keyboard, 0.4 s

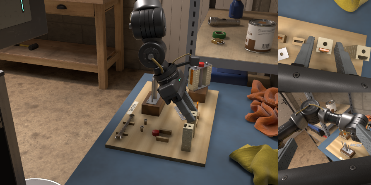R -194 61 792, 76 23 60, 58 15 -80, 110. L 154 473 784, 55 82 -17, -30 0 -95, 38. Base. Camera 558, 0 46 89, 100 -1 0

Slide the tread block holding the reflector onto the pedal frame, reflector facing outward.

L> x20
